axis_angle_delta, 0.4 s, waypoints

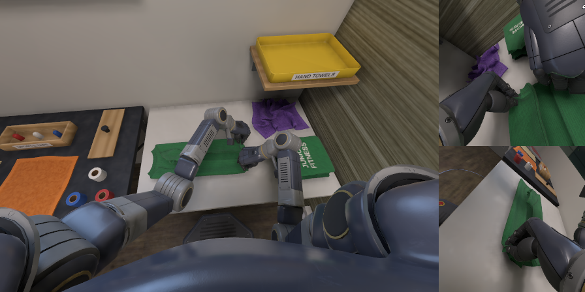R 355 -154 833, 0 -1 -100, 17 98 -1, 0, tips 13 39 124, 22 50 125, 2 51 126, -12 47 121, -28 49 109. L 494 -154 834, 0 -1 -100, -18 98 -1, 0, tips 15 -40 125, 22 -54 127, 1 -53 126, -13 -47 122, -28 -49 109. Base. Head -6 60. Camera 100 -9 1496, 49 -5 -87, -11 -99 0

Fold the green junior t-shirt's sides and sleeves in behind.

right position: 0.0 1.2 4.9; rotation: -1.00 -0.07 0.02 2.4; thumb: 0.8 4.3 -2.6; index: -0.5 -2.7 -1.5; middle: 0.3 -1.3 -0.8; ring: 0.0 0.0 0.0; little: 0.0 0.1 0.0
left position: 0.1 1.3 4.9; rotation: -0.99 -0.13 -0.03 2.2; thumb: 0.7 -4.7 -3.0; index: -0.4 3.0 -1.5; middle: 0.5 1.4 -0.8; ring: 0.0 0.0 0.0; little: 0.0 0.0 0.0
base: 0.0 0.0 0.0
